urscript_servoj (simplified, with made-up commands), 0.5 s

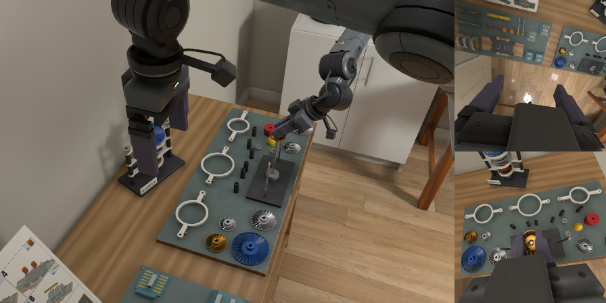R joints 69 49 -107 122 -36 -64 134, 461 -182 240, 66 -1 -75, -1 -100 0, 20. L joints 143 30 -145 75 -84 48 115, 541 374 625, 0 0 -100, 0 -100 0, 94. Torso joints 775. Base. Camera 311 790 1042, 22 -70 -68, -95 -33 3
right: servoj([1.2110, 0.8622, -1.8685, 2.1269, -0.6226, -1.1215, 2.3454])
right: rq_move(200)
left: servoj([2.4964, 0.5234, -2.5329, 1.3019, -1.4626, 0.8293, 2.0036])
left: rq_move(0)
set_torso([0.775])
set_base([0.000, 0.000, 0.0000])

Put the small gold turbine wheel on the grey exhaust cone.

right: servoj([1.2063, 0.8505, -1.8960, 2.0998, -0.5676, -1.1172, 2.3088])
right: rq_move(254)
